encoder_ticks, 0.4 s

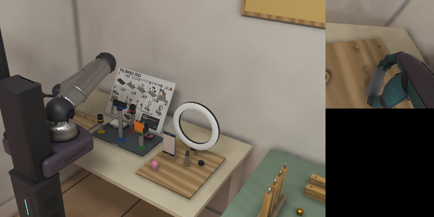R joints -10 74 57 102 54 -49 -84, 403 423 804, 0 0 -100, 79 62 0, 64, tips 15 7 125, 24 86 126, 6 86 125, -10 42 56, -22 42 51. Torso joints 704. Base. Camera -679 -1016 1781, 72 50 -47, 58 -81 2
1930,2895,2694,3207,2661,1494,1092,64,15,7,125,24,86,126,6,86,125,-10,42,56,-22,42,51,704,0,0,2048

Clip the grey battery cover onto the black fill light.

2009,2798,2749,3297,2671,1507,1089,49,17,36,121,23,70,125,6,70,122,-11,42,56,-22,42,51,704,0,0,2048
